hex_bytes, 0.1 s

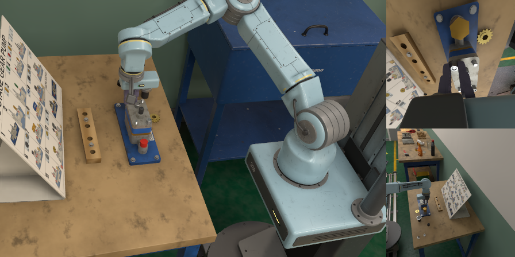R -15 973 1080, 0 100 0, 95 0 30, 13. Camera 1071, 12 69 71, 98 -17 0

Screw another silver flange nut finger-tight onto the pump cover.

8037FE800800800800ADE
